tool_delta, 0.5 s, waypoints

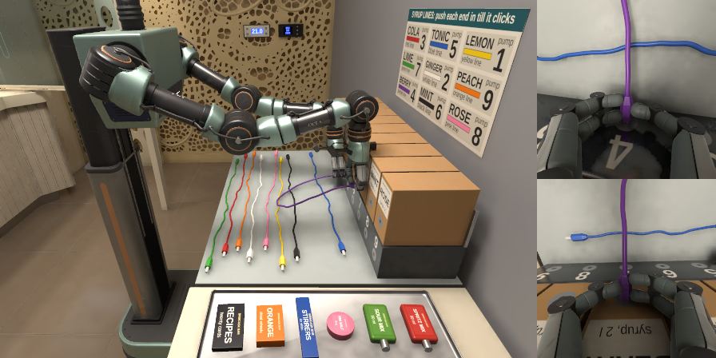R 240 456 787, 5 100 0, 0 0 100, 8, tips 0 -14 130, 12 11 131, -12 11 131. L 241 559 1045, 8 98 -17, 4 17 98, 8, tips 0 13 129, 12 -11 131, -12 -12 131. Base. Camera 592, -1 47 88, 100 3 0

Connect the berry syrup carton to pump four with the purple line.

R496500499500500500492t500520486i500483489m500484490 L493501498500499500492t500481486i500518489m500516490 B500500500
